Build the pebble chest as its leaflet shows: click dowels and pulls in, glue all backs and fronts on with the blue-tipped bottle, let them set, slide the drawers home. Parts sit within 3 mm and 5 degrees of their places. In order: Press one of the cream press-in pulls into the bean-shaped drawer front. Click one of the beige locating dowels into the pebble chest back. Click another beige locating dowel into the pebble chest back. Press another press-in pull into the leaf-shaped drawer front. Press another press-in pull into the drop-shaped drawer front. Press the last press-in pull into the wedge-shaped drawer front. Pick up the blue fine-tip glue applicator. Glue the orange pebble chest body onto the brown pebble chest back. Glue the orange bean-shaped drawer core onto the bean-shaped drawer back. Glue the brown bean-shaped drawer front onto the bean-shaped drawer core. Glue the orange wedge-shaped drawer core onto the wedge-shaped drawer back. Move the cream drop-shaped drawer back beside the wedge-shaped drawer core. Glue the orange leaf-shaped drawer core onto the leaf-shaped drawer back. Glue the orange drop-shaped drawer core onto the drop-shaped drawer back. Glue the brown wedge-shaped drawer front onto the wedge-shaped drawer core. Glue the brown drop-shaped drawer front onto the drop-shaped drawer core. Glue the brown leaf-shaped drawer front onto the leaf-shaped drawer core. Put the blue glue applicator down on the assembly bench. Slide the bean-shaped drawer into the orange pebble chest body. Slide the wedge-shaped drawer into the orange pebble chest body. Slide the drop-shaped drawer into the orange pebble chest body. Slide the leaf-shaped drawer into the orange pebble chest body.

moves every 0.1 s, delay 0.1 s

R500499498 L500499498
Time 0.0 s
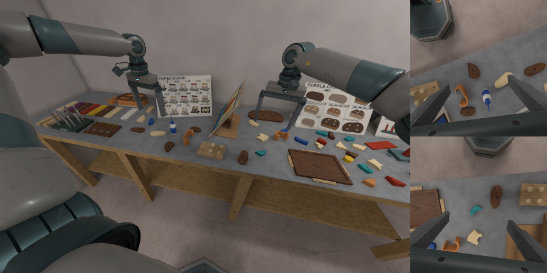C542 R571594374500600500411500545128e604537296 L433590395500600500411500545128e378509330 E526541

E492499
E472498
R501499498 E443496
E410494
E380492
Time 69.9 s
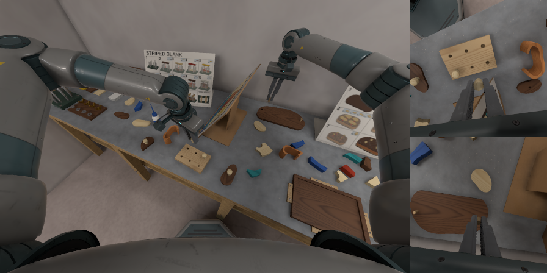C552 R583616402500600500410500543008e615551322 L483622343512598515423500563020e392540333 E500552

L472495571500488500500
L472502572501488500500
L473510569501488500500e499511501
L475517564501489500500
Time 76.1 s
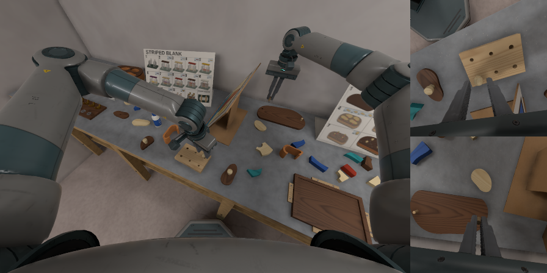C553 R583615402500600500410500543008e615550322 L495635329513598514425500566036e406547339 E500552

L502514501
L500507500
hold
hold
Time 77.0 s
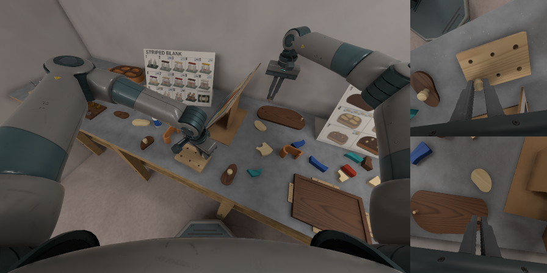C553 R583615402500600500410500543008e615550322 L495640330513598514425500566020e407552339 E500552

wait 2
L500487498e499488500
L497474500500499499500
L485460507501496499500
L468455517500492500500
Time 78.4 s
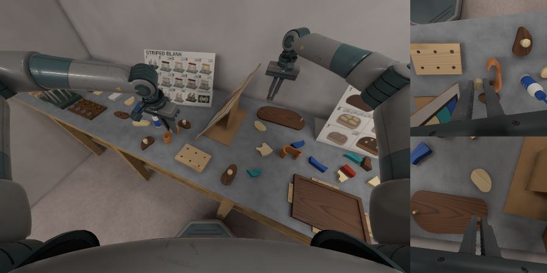C553 R583616402500600500410500543008e616551322 L456620354508598518407501537020e372539321 E500552

L421498545501481501500
L421498545501480501500
L421499544501480501500
L421499544501480501500
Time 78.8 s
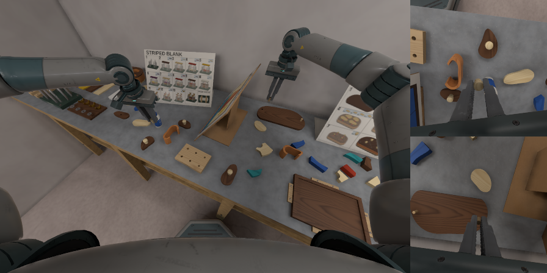C553 R583616402500600500410500543008e616551322 L432620369504598519401501517020e360540311 E500552

L422501545501481501500e488505487
L422504545501481501500e493507493
L422508545501481500500e497508498
L423513544501481500500e501510503
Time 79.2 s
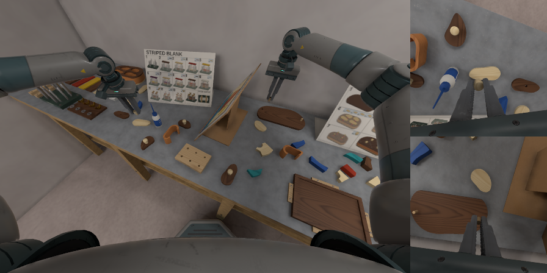C553 R583616402500600500410500543008e616551322 L407620384500598519400501496020e354542305 E500552

L425517543501481501500
L428520541501482501500
L436520537501484501500
L445518531501487501500
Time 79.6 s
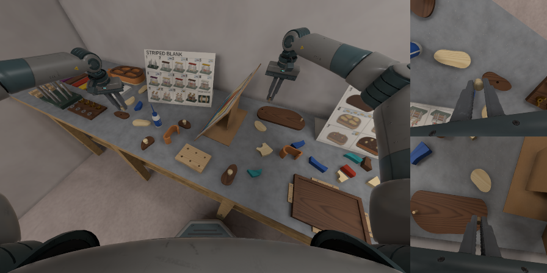C553 R583616402500600500410500543008e616551322 L383626398497598518403501476020e355546306 E500552

L459514523501490502500
L473509516501493502500
L486505509
hold
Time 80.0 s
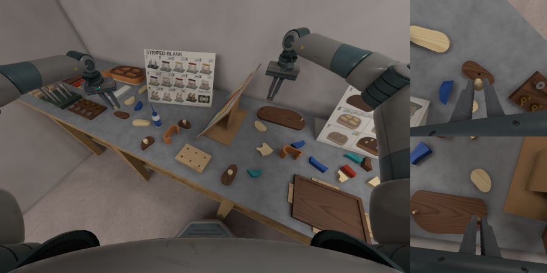C553 R583616401500600500410500543008e616551322 L370631406493598518406500465020e358550310 E500552

hold
hold
L501499499
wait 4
L502498498
hold
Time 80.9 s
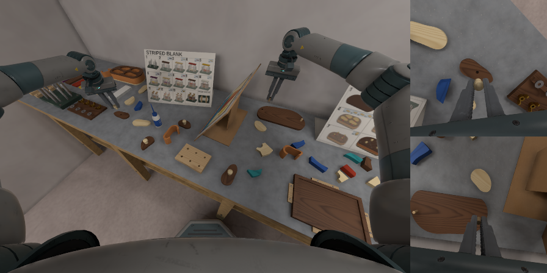C553 R583616401500600500410500543008e616551322 L369631406493598518407500464020e359550311 E500552

hold
hold
hold
L501508499
L501518499
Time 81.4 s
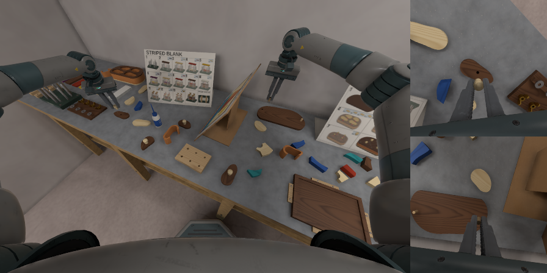C553 R583616401500600500410500543008e616551322 L369631406493598518407500464020e359550311 E500552

L501526499
L500527499
L500523500
L500519499
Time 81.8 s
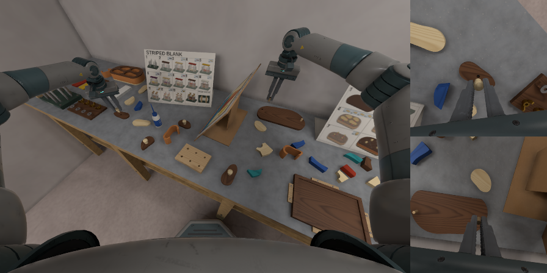C553 R583616401500600500410500543008e616551322 L370638406493598518407500464020e359553311 E500552

L500516499
L501513498
L501511499
hold
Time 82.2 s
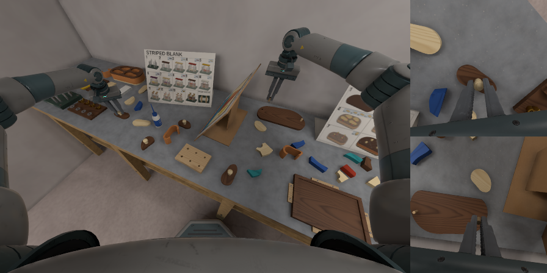C552 R583616402500600500410500543008e616551322 L369644407493598518407500464020e360556312 E500552

L500503498
L500499498
L500498498
hold
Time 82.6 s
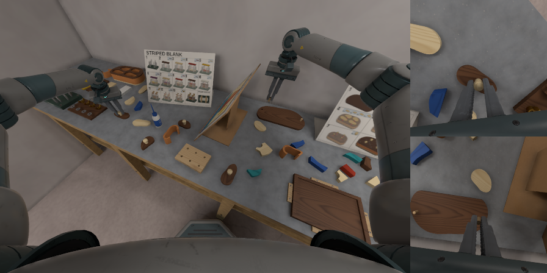C552 R583616402500600500410500543008e615551323 L369644407492598518407499464020e360556313 E500552

hold
hold
hold
L501499499
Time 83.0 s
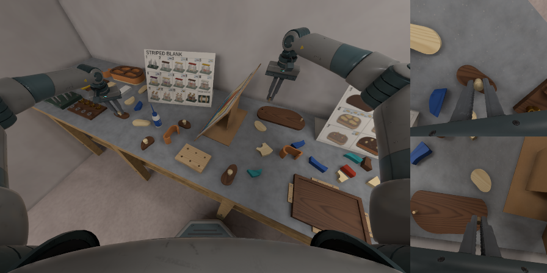C553 R583616402500600500410500543008e616551322 L369643406493598518407500464020e360556312 E500552

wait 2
R502505504500505500500 L501499499500500499512
R503512510500510500500
R505522519500518500500
R506528525501522500500 L500497499
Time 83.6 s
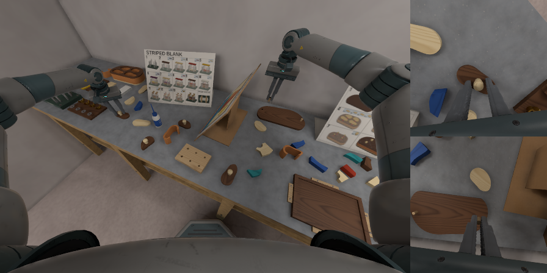C553 R584617403500600500412500547008e615552323 L370643406493598518407500464032e360556312 E500552

R507530526501524500500 L501490497
R506528523501522499500 L502481495
R505521518501517499500 L503472493498500500500
R504514512501512499500 L503468492496500499500e505484505
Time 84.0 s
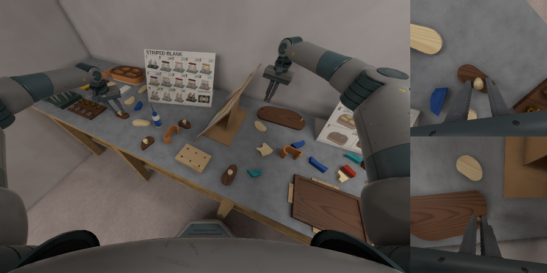C553 R586626411500600499425500567008e607556327 L370641406494598518407500464032e359555311 E500552

R503507507501507500500 L503475492491500497500
R502503502 L503485492487500495500
L503493494486500495500
L503497495488500495500
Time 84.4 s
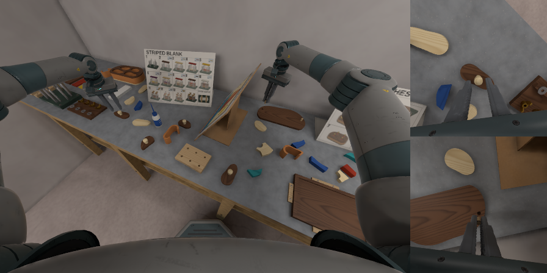C553 R587630414500600500433500574008e603558330 L370633404496599511407500464032e361551313 E500552

hold
hold
hold
L501499498
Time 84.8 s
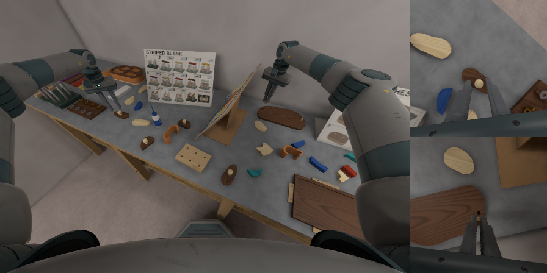C553 R587630414500600500433500574008e603558329 L371633403500600500407500464032e366551317 E500552

hold
hold
hold
hold
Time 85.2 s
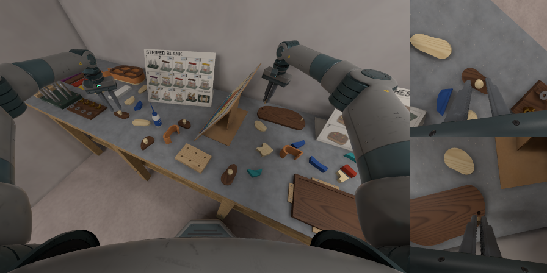C553 R587630414500600500433500574008e603558330 L371633403500600500407500464032e366551318 E500552

R501499498
hold
R501500499
hold
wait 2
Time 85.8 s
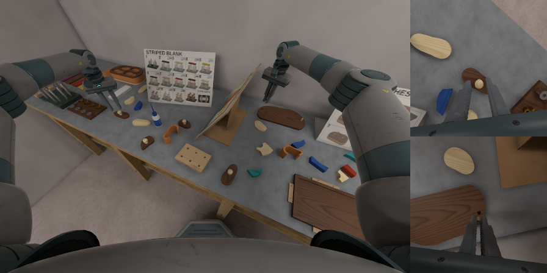C553 R587630414500600500433500574008e603558330 L371633403500600500407500464032e366551318 E500552

hold
R500507498
R500515498
R500522498
R500524499
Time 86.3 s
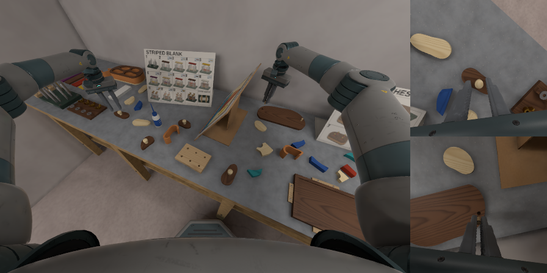C553 R587632414500600500433500574008e602559330 L371633403500600500407500464032e366552318 E500552

R500521498
R500518498
R500515498
R500514498
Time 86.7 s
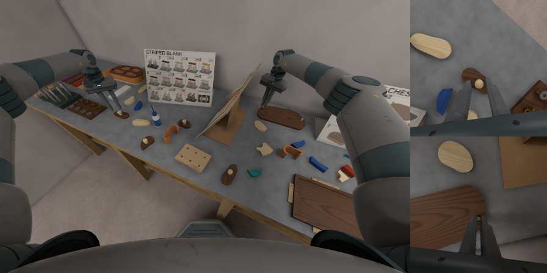C553 R587639414500600500433500574008e601563330 L371633403500600500407500464032e366551317 E500552

R500512498
R500512499
R500512499
R500510499
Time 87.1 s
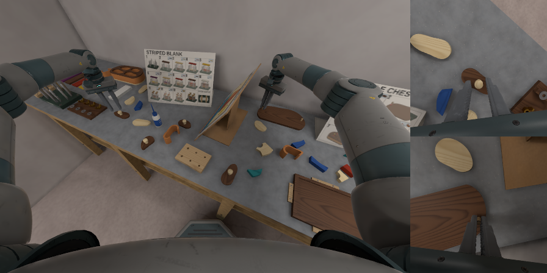C552 R587642415500600500433500574008e601565331 L371633403500600500407500464032e367552318 E500552

R501503499
R501497498
R501496498
hold
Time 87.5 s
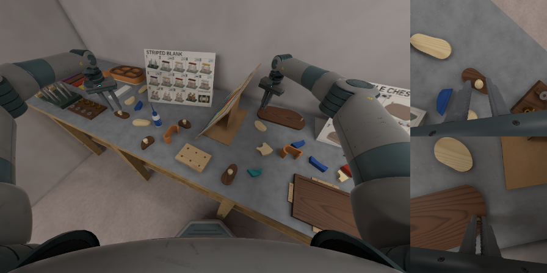C553 R587643415500600500433500574008e601565330 L371633403500600500407500464032e367552318 E500552

hold
R500496498
hold
hold
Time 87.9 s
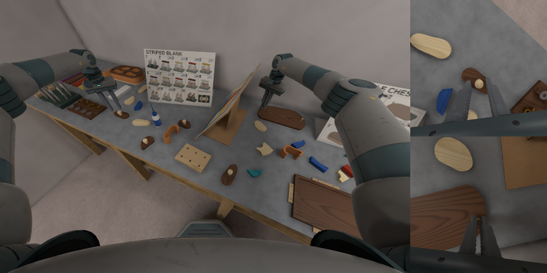C553 R587642414500600500433500574008e601564330 L371633403500600500407500464032e366551317 E500552

hold
R500498498500500500518 L507498495495495498534
R500498498 L514497490491489496500
L525495484484481492500
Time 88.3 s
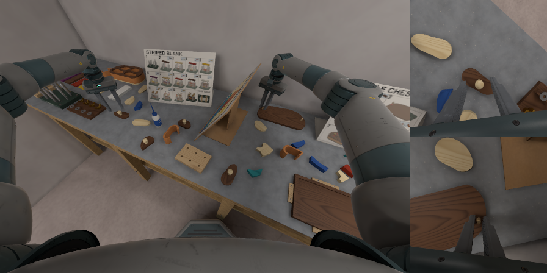C553 R587642414500600500433500574026e601564330 L372633402502600496408500460066e368552319 E500552

R501498498 L534494479479474488500
R501489499 L542493476476469483500
R501476498 L546493474476466480500
R503456495500502500500 L548491474477465477500
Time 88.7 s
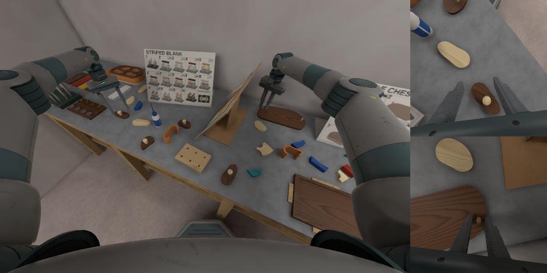C553 R587640414500600500433500574026e601563330 L383631395521595477425501434066e378556326 E500552

R506440490500504500500 L549491475479465474500
R511429485500506500500 L549490477482464472500
R513423482500507500500 L549489479484464470500
R515421480500508500500 L547488481487465469500
